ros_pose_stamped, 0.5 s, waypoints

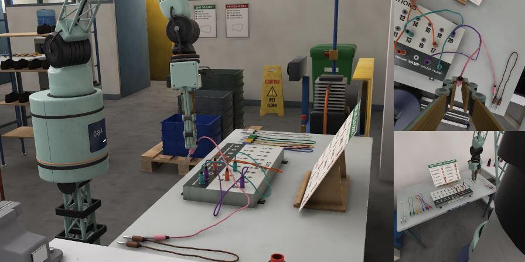R 659 -296 213, 10 -16 -98, 26 -95 18, 13. Base. Camera 1190 -1620 633, -35 90 -26, 94 35 -4
pose: {position: {x: 0.6595, y: -0.2963, z: 0.2130}, orientation: {x: 0.987, y: 0.133, z: 0.037, w: 0.088}}
gripper: {position: 0.0132}
base: {forward: 0.0000, left: 0.0000, turn_left: 0.000}

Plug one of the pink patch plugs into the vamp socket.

pose: {position: {x: 0.6539, y: -0.1784, z: 0.2117}, orientation: {x: 0.960, y: 0.178, z: 0.212, w: 0.046}}
gripper: {position: 0.0000}
base: {forward: 0.0001, left: 0.0000, turn_left: 0.000}
